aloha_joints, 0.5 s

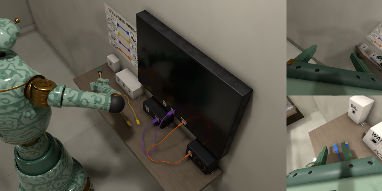R joints 74 57 -105 112 38 -20 -139, 475 -145 865, 47 61 -64, 79 -61 0, 43. L joints -45 59 -28 94 -95 -82 29, 215 418 797, 99 -10 -7, -6 -92 38, 110. Torso joints 337. Base. Camera -383 -1091 2169, 54 38 -75, 57 -82 -1
[-0.778, 1.022, -0.485, 1.639, -1.657, -1.425, 0.504, 1.00, 1.296, 0.991, -1.835, 1.963, 0.663, -0.349, -2.421, 0.39, 0.337, 0.000, 0.000, 0.000]

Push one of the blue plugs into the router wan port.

[-0.779, 1.023, -0.484, 1.640, -1.657, -1.426, 0.504, 1.00, 1.258, 0.927, -1.810, 1.896, 0.633, -0.347, -2.397, 0.40, 0.337, 0.000, 0.000, 0.000]
